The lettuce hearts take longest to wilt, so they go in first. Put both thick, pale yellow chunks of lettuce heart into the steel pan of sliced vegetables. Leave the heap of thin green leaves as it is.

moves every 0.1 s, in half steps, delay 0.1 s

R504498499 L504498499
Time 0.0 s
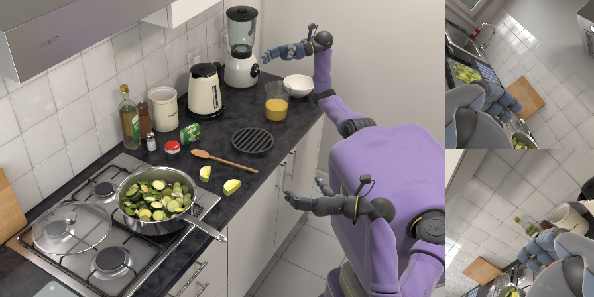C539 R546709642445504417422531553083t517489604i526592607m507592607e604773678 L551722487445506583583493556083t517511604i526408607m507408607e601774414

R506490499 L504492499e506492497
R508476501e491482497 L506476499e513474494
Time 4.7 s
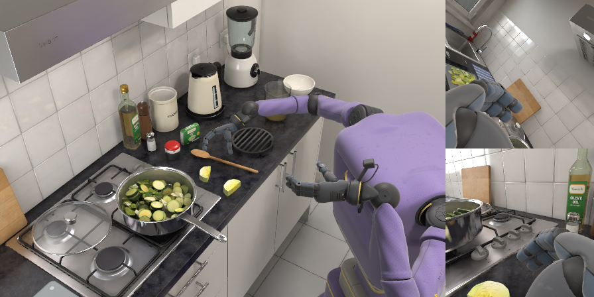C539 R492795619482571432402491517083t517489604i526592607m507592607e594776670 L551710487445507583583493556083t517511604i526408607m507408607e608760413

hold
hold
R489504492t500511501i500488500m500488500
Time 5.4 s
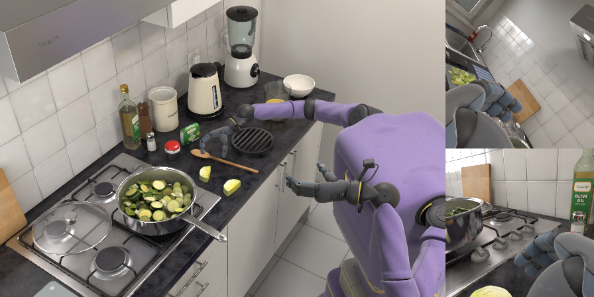C539 R485800615482571432402492517064t517501606i526580607m507580607e586783662 L550710487445507583583493556083t517511604i526408607m507408607e607760413

R473538466t500506500i500497500m500498500
R482534472t500502500i500498500
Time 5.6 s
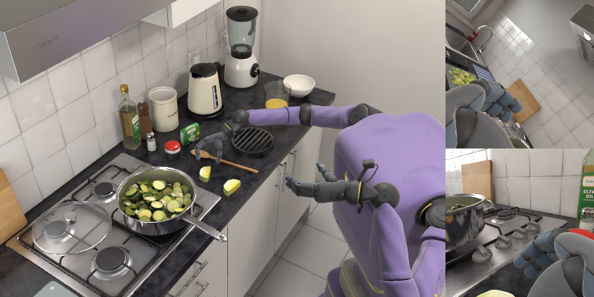C539 R481804611482571432402492517062t517502606i526579607m507579607e583786658 L550710487445507583583493556083t517511604i526408607m507408607e607760413

R488530477t500504500i500497500m500499500
R493524483t500504500i500496500m500496500
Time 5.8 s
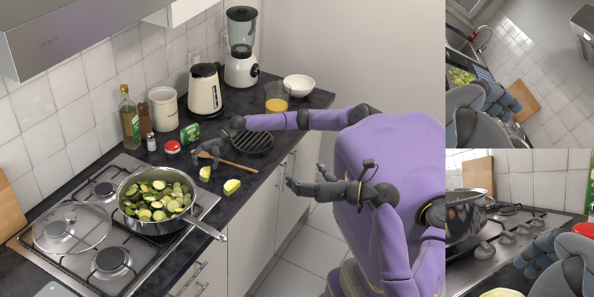C539 R479808608482572432402492517058t517505606i526578607m507578607e581788655 L551710487445507583583493556083t517511604i526408607m507408607e608760413

R498518488t500505500i500495500m500495500
R501508494i500495500m500495500
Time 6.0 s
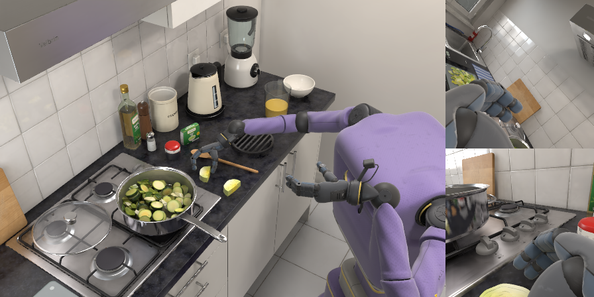C539 R478811606482571432402491517054t517507606i526576607m507576607e581789654 L551710487445507583583493556083t517511604i526408607m507408607e608760413

R502502498498500500500t500504500i500495500m500495500
Rt500504500i500495500m500495500
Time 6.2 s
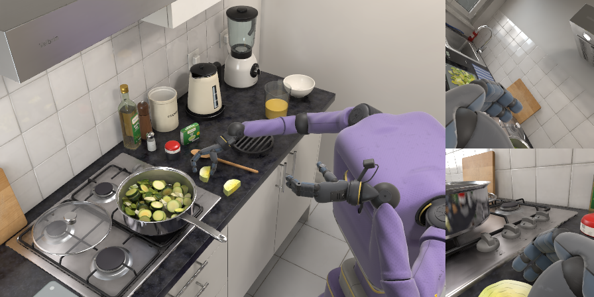C539 R478812606482571432402491517049t517509606i526573607m507573607e581790654 L551710487445507583583493556083t517511604i526408607m507408607e608760413

Rt500504500i500495500m500495500
Rt500504500i500495500m500495500
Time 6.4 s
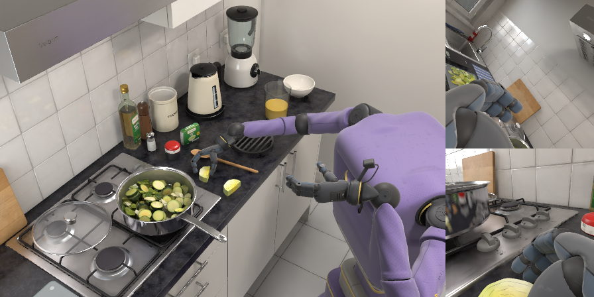C539 R478812606482571432402492517043t517511606i526570607m507570607e581790654 L551710487445507583583493556083t517511604i526408607m507408607e608760413

Rt500504500i500495500m500495500
Rt500504500i500495500m500495500
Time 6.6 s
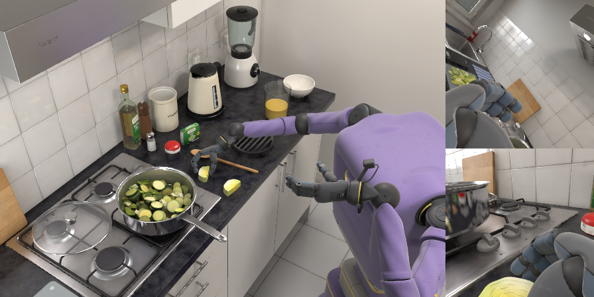C539 R478812606482571432402492517039t517513606i526567607m507567607e581790654 L551710487445507583583493556083t517511604i526408607m507408607e608760413

Rt500499500i500494500m500494500
Ri500494500m500500499
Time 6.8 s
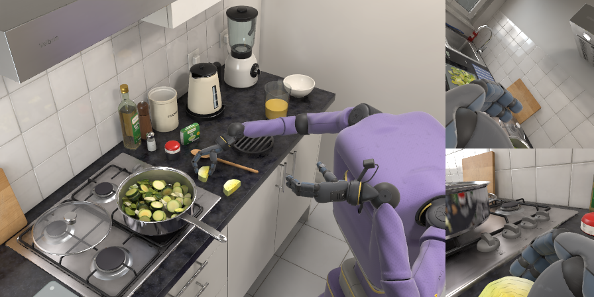C539 R478812606482571432402492517035t517514606i526565607m507565607e581790654 L551710487445507583583493556083t517511604i526408607m507408607e608760413

Ri500494500m500501500
Ri500494500
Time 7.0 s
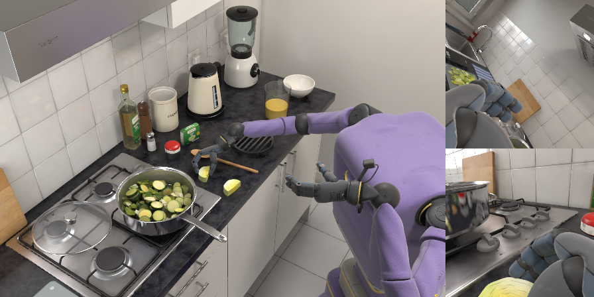C539 R478812606482571432402492517036t517512606i526563607m507563607e581790654 L551710487445507583583493556083t517511604i526408607m507408607e608760413

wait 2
R502494500i500493499
R502478500
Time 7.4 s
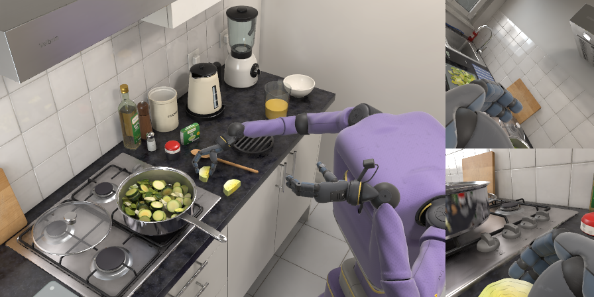C539 R478812606482571432402492517035t517511606i526562607m507562607e581790654 L551710487445507583583493556083t517511604i526408607m507408607e608760413

R502456498
R499436492t500504500i500497499m500498499
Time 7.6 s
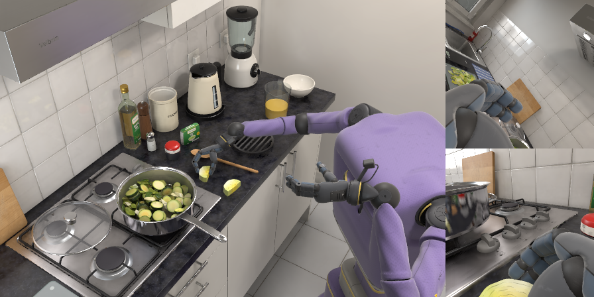C539 R478809606482571432402492517035t517511606i526562607m507562607e580788654 L550710487445507583583493556083t517511604i526408607m507408607e608760413

R494426487t500508499i500495498m500497499
R486422478t500512499i500493498m500496499
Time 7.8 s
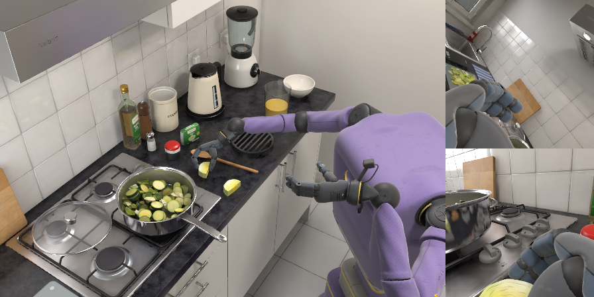C539 R477802605482571432402492517035t517511606i526561607m507561607e578786654 L551710487445507583583493556083t517511604i526408607m507408607e608760413

R482426472i500492498m500496499
R481438470t500511499m500495499
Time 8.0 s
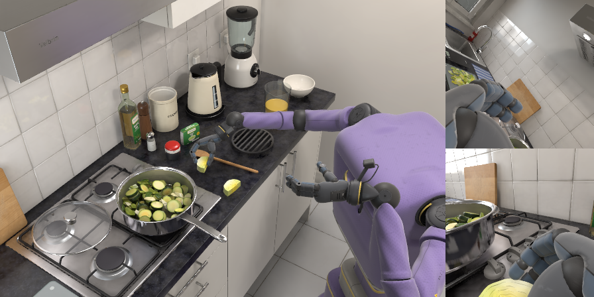C539 R475794602482571432402492517032t517513606i526561607m507561607e574784652 L551710487445507583583493556083t517511604i526408607m507408607e608760413

R484450474
R491468483
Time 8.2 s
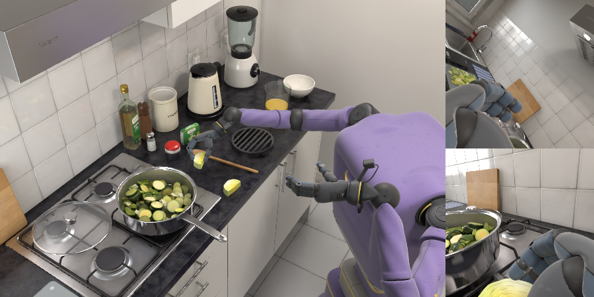C539 R473788599482571432402492517031t518514606i526560606m507560606e571782650 L550710487445507583583493556083t517511604i526408607m507408607e608760413

hold
hold
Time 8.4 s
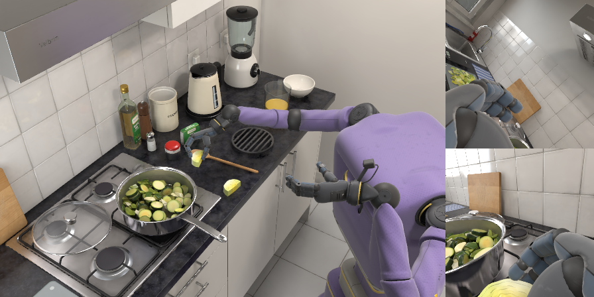C539 R472785598482571432402492517031t518514606i526560606m507560606e570781649 L550710487445507583583493556083t517511604i526408607m507408607e608760413

hold
hold
hold
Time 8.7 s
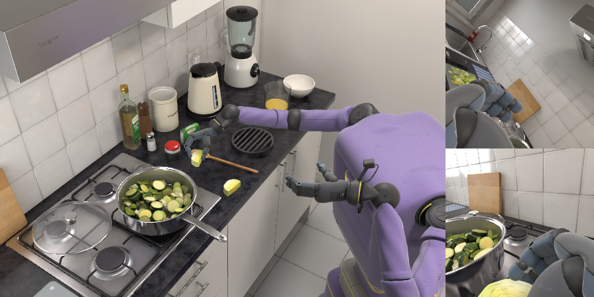C539 R472785598482571432402492517031t518514606i526560606m507560606e570781649 L551710487445507583583493556083t517511604i526408607m507408607e608760413

R496480488500502500500
R488462476502506500500
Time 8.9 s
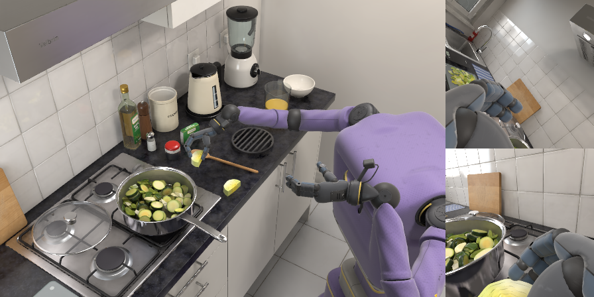C539 R472784597482571432402492518031t518514606i526560606m507560606e569781648 L551710487445507583583493556083t517511604i526408607m507408607e608760413

R478452461504512499500
R470450450504518499500
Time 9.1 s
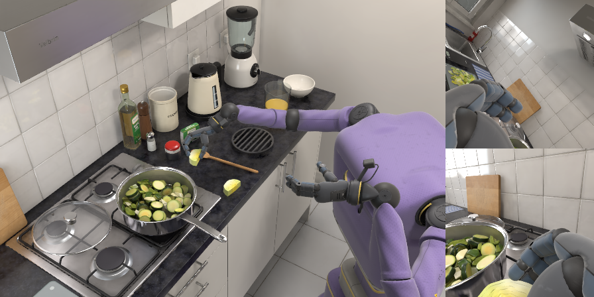C539 R469779593479572434403492521031t518514606i526560606m507560606e566779645 L551710487445507583583493556083t517511604i526408607m507408607e608760413

R462456435504524499500
R454466424504528499500
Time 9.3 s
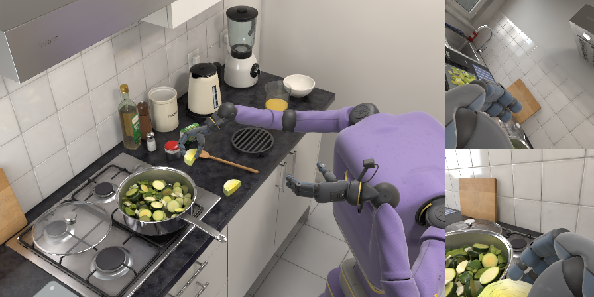C539 R464775586474573437405492530031t518514606i526560606m507560606e561777638 L551710487445507583583493556083t517511604i526408607m507408607e608760413

R449478419506528499500
R449488417506528497500
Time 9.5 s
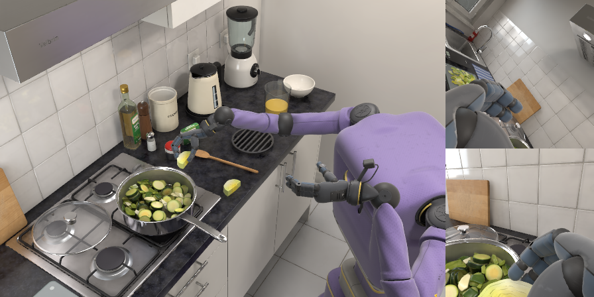C539 R458773578468575442408492539031t518514606i526560606m507560606e555774628 L550710487445507583583493556083t517511604i526408607m507408607e608760413

R452502422504528497500
R457516428504526499500t498511498m500497499
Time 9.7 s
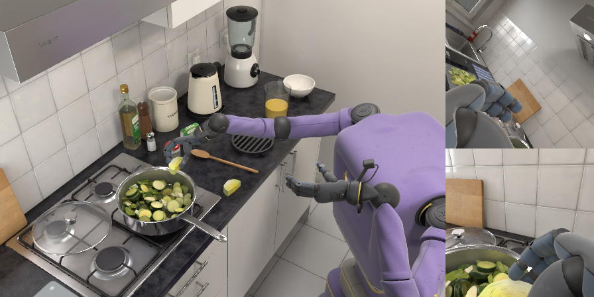C539 R453773569463576446413492549031t518514606i526560606m507560606e551771617 L550710487445507583583493556083t517511604i526408607m507408607e607759413

R465534443504522499500
R475544455504516499500
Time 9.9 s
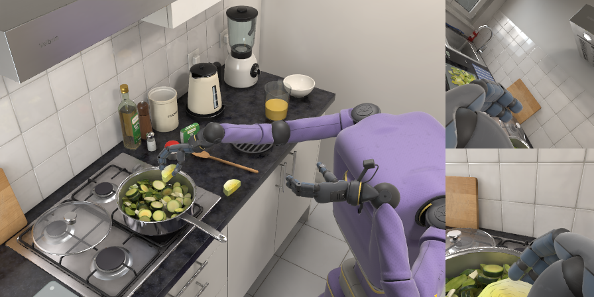C539 R448776562459577451417492555031t517514606i526560606m507560606e549768607 L551710487445507583583493556083t517511604i526408607m507408607e608759413

R484550472502510500500
R489548481
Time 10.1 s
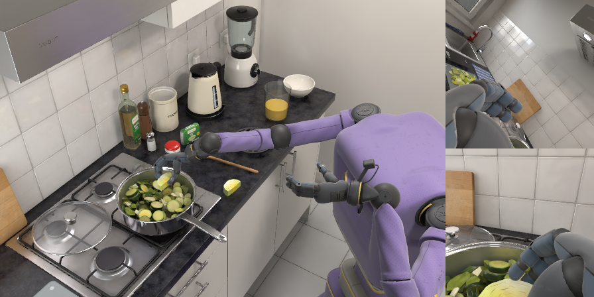C539 R446782559458578453419491559031t517514606i526560606m507560606e549768601 L551710487445507583583493556083t517511604i526408607m507408607e608759413

R495542491500502500500
R497534492
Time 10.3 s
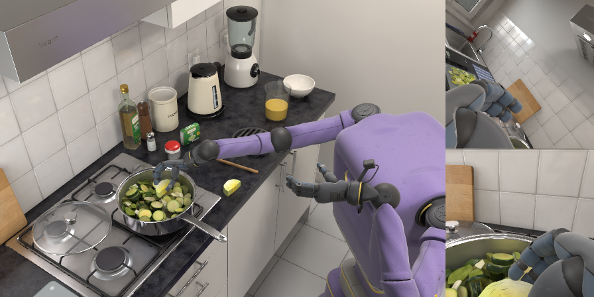C539 R445787557457578454420491559031t517514606i526560606m507560606e550769599 L551710487445507583583493556083t517511604i526408607m507408607e608759413

R499526496
R502518498t499508499i500495499m500497500
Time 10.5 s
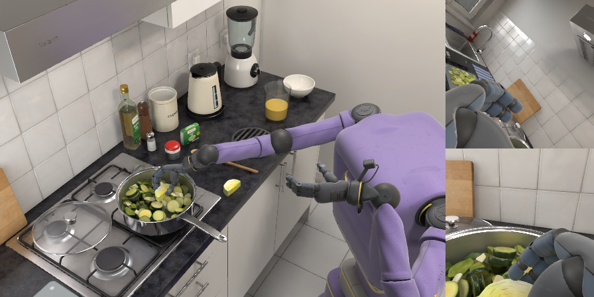C539 R444790556457578454420491559031t517514606i526560606m507560606e550769597 L551710487445507583583493556083t517511604i526408607m507408607e608759413

Rt500503500i500498500m500499500
R502504502t500499500i500501500m500501500
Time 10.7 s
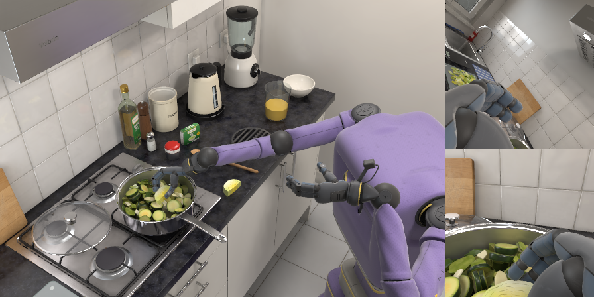C539 R444791556457578454420491559031t517514606i526560607m507560607e550770597 L551710487445507583583493556083t517511604i526408607m507408607e608759413

Rt500497500i500503500m500503500
Rt499495500i500505500m500505500
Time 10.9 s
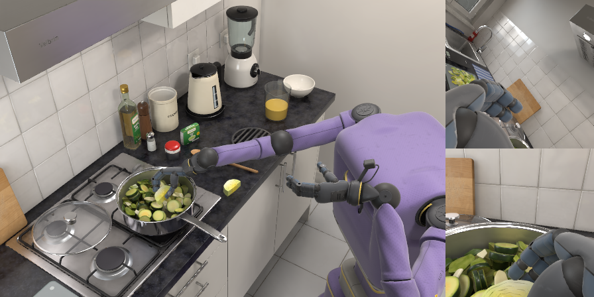C539 R444792556457578454420491559034t518512606i526562607m507562607e550770596 L551710487445507583583493556083t517511604i526408607m507408607e608760413

Rt499493500i500509500m500511500
Rt499495500
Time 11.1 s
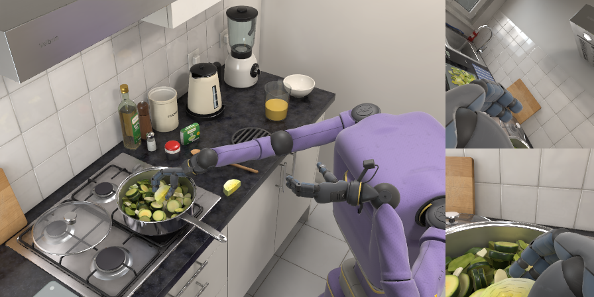C539 R444792556457578454420491559041t517509606i526566607m507566607e550770596 L550710487445507583583493556083t517511604i526408607m507408607e608760413

Rt499500500m500506500
Rt500502500m500502500
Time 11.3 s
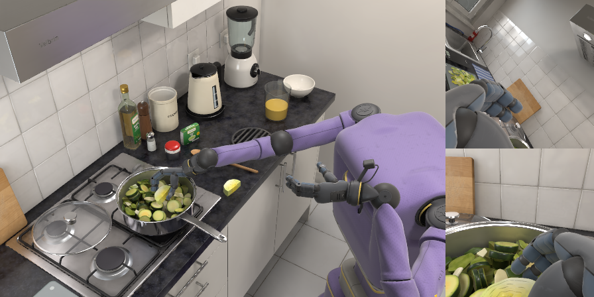C539 R444792556457578454420491559049t517507606i526571607m507571607e550770596 L551710487445507583583493556083t517511604i526408607m507408607e608759413

hold
hold
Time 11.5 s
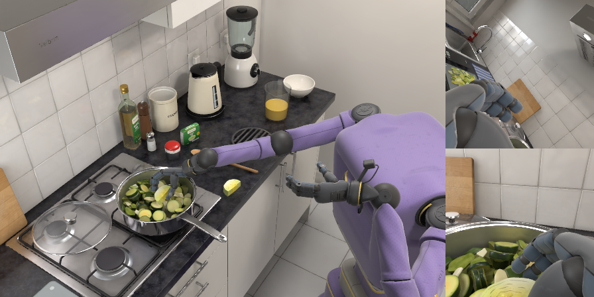C539 R444792556457578454420491559047t517508606i526571607m507571607e550770596 L551710487445507583583493556083t517511604i526408607m507408607e608759413

Rt500501500
hold
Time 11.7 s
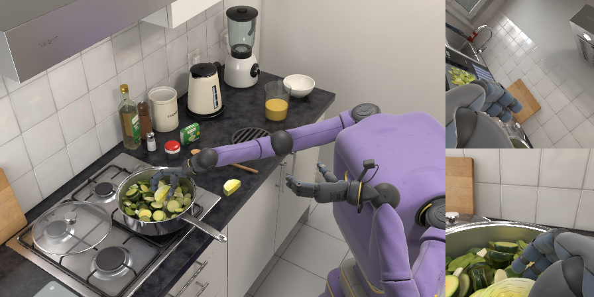C539 R444792556457578454420491559047t517509606i526571607m507571607e550770596 L551710487445507583583493556083t517511604i526408607m507408607e608759413

hold
hold
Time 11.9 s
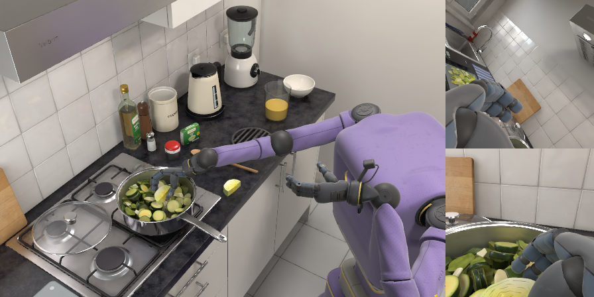C539 R444792556457578454420491559046t517509606i526571607m507571607e550770596 L551710487445507583583493556083t517511604i526408607m507408607e608759413

R505496503
hold
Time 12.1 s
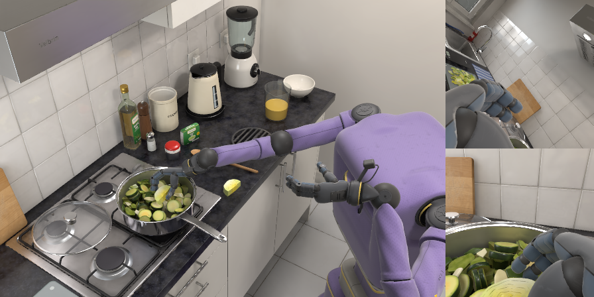C539 R444792556457578454420491559046t517509606i526571607m507571607e550770596 L551710487445507583583493556083t517511604i526408607m507408607e608759413

R507498503
hold
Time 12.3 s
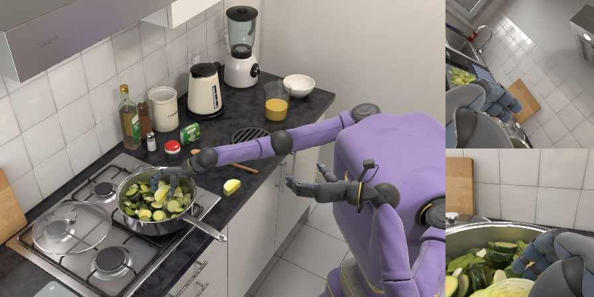C539 R444792556457578454420491559046t517509606i526571607m507571607e550770597 L551710487445507583583493556083t517511604i526408607m507408607e608759413

R505498503
hold
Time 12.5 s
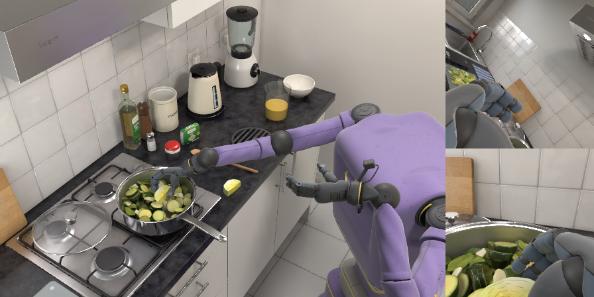C539 R444792556457578454420491559046t517509606i526571607m507571607e550770597 L551710487445507583583493556083t517511604i526408607m507408607e608759413

hold
hold
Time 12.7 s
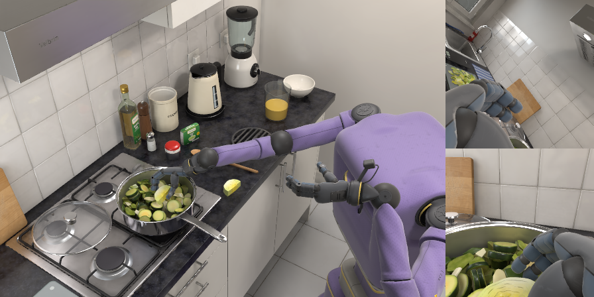C539 R444792557457578454420491559046t517509606i526571607m507571607e550770597 L551710487445507583583493556083t517511604i526408607m507408607e608759413

hold
hold
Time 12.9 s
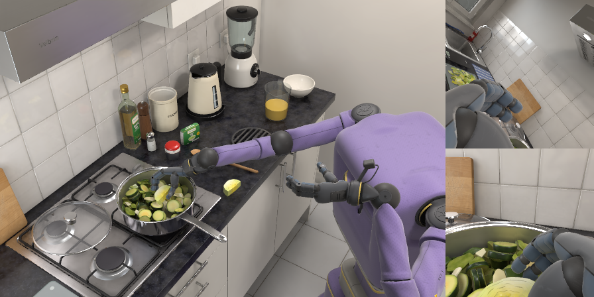C539 R444792557457578454420491559046t517509606i526571607m507571607e550770597 L551710487445507583583493556083t517511604i526408607m507408607e608759413

hold
hold
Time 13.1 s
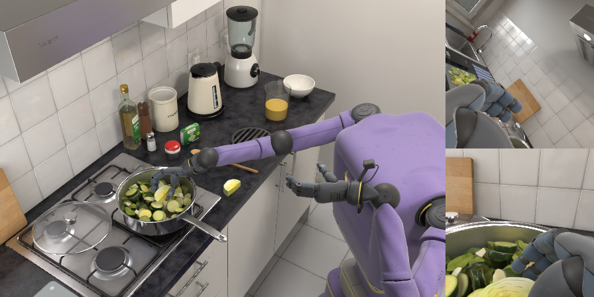C539 R444792557457578454420491559046t517509606i526571607m507571607e550770597 L551710487445507583583493556083t517511604i526408607m507408607e608759413

hold
hold
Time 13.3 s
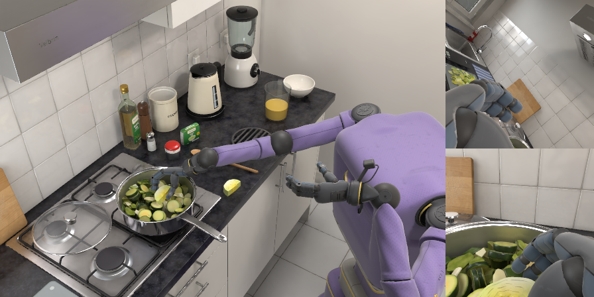C539 R444792557457578454420491559046t517509606i526571607m507571607e550770597 L551710487445507583583493556083t517511604i526408607m507408607e608759413

R509480503e497490509
R513460506
